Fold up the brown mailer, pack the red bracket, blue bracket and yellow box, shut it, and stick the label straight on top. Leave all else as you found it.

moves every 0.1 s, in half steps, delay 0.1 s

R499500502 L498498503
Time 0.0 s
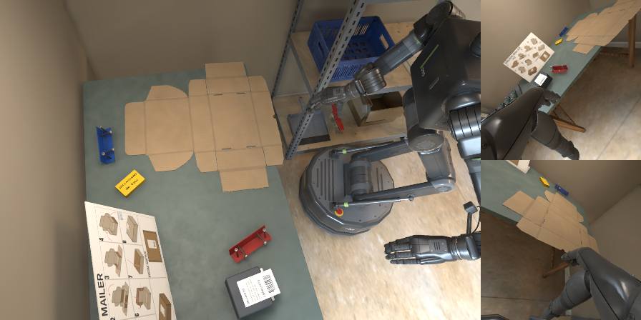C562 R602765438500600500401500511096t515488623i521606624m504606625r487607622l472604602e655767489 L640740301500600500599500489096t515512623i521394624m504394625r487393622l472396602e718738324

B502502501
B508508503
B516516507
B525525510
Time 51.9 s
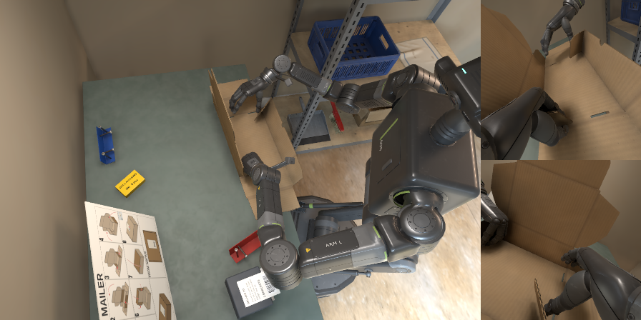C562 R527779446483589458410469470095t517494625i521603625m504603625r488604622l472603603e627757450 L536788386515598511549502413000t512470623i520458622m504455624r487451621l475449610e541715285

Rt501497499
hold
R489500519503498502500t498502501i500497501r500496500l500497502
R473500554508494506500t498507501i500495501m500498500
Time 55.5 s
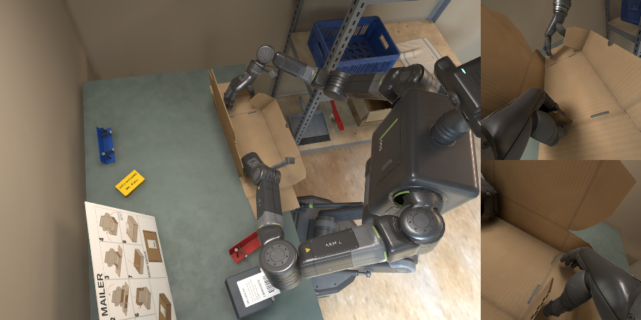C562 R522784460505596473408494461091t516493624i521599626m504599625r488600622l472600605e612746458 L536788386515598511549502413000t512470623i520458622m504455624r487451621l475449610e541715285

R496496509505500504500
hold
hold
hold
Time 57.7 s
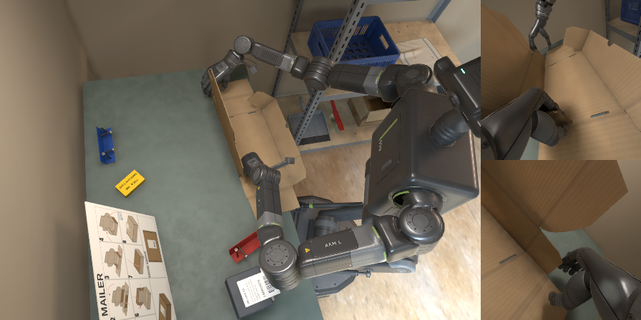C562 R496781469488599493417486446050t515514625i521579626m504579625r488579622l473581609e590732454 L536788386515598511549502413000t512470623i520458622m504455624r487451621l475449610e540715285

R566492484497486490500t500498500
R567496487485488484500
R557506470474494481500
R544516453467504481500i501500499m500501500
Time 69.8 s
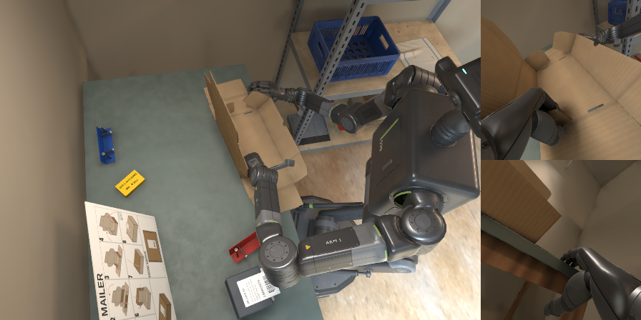C562 R539802478412546487453412505091t515495624i521601625m505601625r488600621l472600605e631765433 L537788385517598509541501409000t513469623i520456623m504455624r488453620l473452609e539712286

R487450498507494470500m500499500r500499500
R486458499510492465500i500501500m499499499r500501500
R483472500512492464500i500504499
R482476501512492464500i500505499
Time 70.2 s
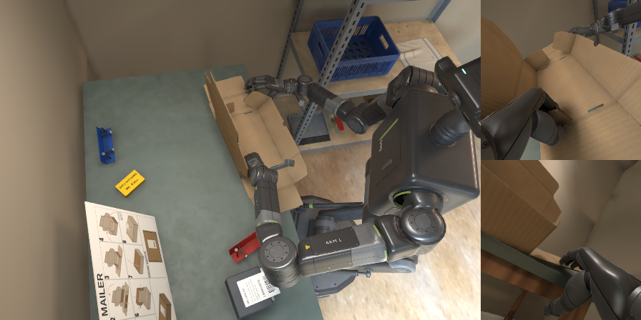C562 R537795478424563486437423497088t515494624i521595626m504600625r487599621l472600605e639765434 L537788385517598509541501409000t513469623i520456623m504455624r488453620l473452609e539712286

R481480499510492463500e528476560
R481478499510492463500
R481480499510492463500
R481482499510492465500
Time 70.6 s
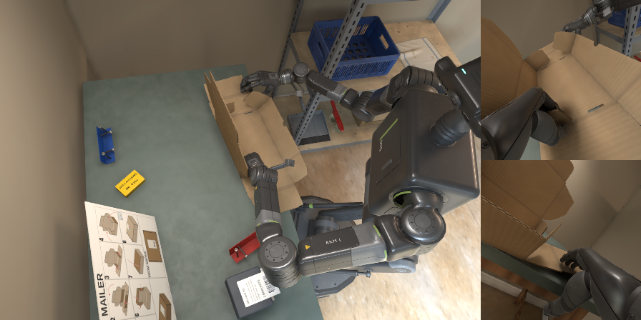C562 R535792478443581488420441488090t515494624i521599626m504600625r487599621l472600605e644761445 L537788385517598509541501409000t513469623i520456623m504455624r488453620l473452609e539712286

R480494497509492467500
R478504496510492470500
R484518498505496479500
R493524500
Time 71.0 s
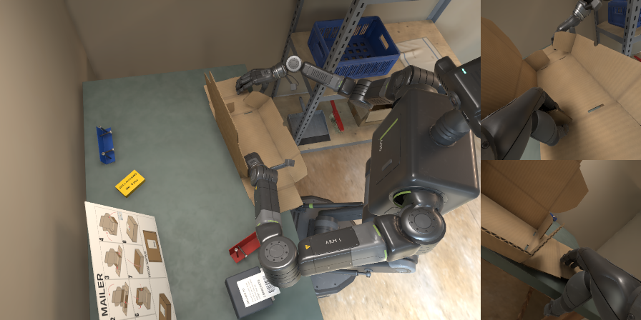C562 R532792478462592492410461480090t515494624i521599626m504600625r487600621l472600605e641755455 L537788385517598509541501409000t513469623i520456623m504455624r488453620l473452609e539712286

R498528499m500499500
R500526497
R500522497
hold
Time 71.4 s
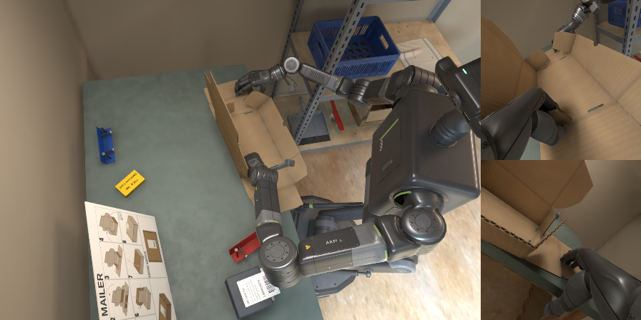C562 R531795478462592492410461480092t515494624i521600625m504601624r487600621l472600605e639755455 L537788385517598509541501409000t513469623i520456623m504455624r488453620l473452609e539712286

Rm500497502
Ri500498500m500496502
Ri500497500
L504516495
Rm499495502 L501502498
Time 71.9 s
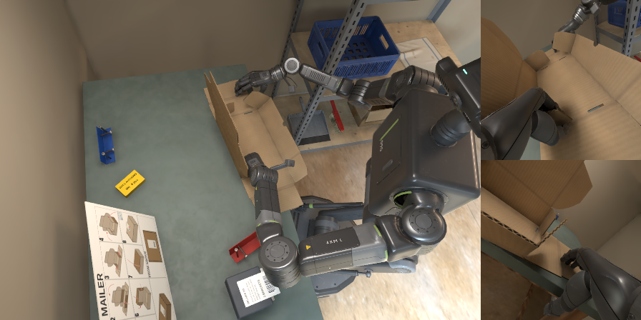C562 R531795478461592492411460480091t515494624i521600625m504601624r487600621l472600605e639755455 L537788385517598509541501409000t513469623i520456623m504455624r488453620l473452609e539712286

R506518499i499497501 L499496502
R519518501 L497494508500494500500
R532516504m500494502 L496496512499490504500
R539514504m500491502 L498500513498488506500
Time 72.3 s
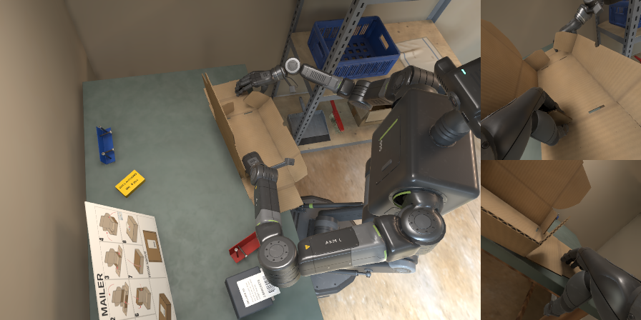C562 R533795478461592492411460480094t515494624i520602624m503605625r487600621l472600605e640756455 L537787386517598509543500410000t513469623i520456623m504454625r488452621l473452609e539711286

R544512505i500494502m500488502 L498502513498490506500
R543514502i501493502m501487502 L498500513498488506500
R544514500m501486502 L498500513500488507500
R543514499i501492502m502485501 L498500513500488507500
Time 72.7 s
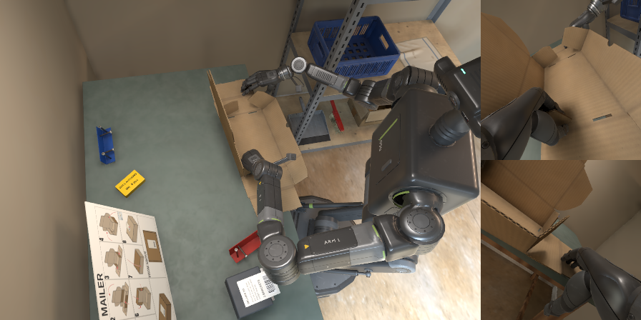C562 R540795479461592492410460480094t515495624i521602625m503605625r487600621l472600605e646755455 L536787388513599508550501413000t513469623i520456623m504454625r488452621l473452609e540715288

R544514498m502484501 L496502512501490506500
R544514498i500492502m502484501 L496502512501490506500
R537516497i500492502m502484501 L496504509501492506500
R524516498 L499512504
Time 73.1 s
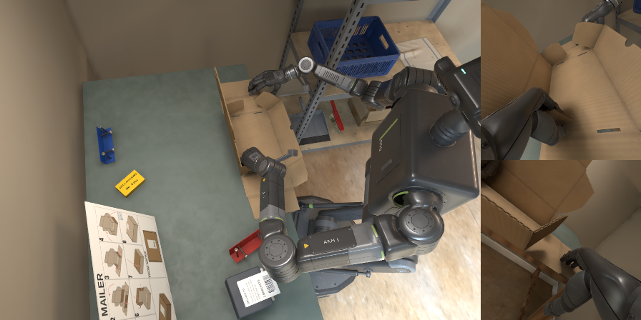C562 R547795480460592492411460481092t515495624i521600625m503602625r487600621l472600605e653755454 L536787391508599510556503417000t513469623i520456623m504455625r488452621l473452609e541718290

Rm502484500 L502520501
Rm502484500 L500524500e504510505
Ri500493501 L501526498e504510505
Rm502484501 L501528498e503510502
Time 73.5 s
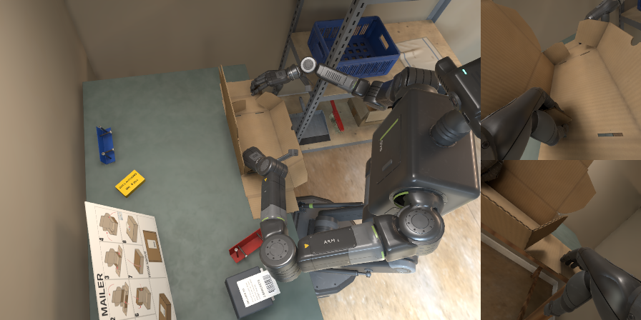C562 R548794480460591492411460480090t515495624i521599626m504600625r487600621l472600605e655755454 L535788391507599510556505418000t513469623i520456623m504455624r488452621l473452609e542720290

R505518496
hold
hold
R498500496i501495500 L501528498488498496500
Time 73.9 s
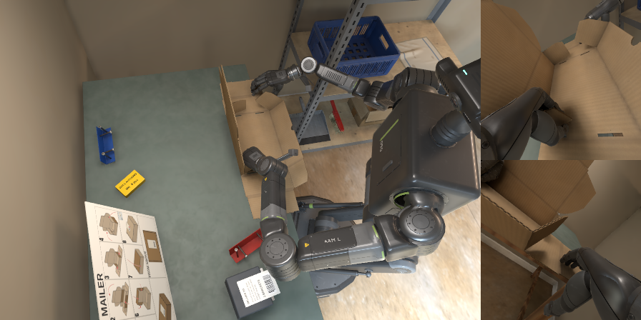C562 R548794480460591492411460481089t515494624i521598626m504599625r487600621l472600605e655755454 L535788392507599510556504417000t513469623i520456623m504455624r488452621l473452609e541719291

R495482494499498494500 L501528498479500495500
R501478496499504504500i501498500 L501528498481500496500
R511482498497512518500i500504500m500495500
R520490500495518526500i499506499m499510499
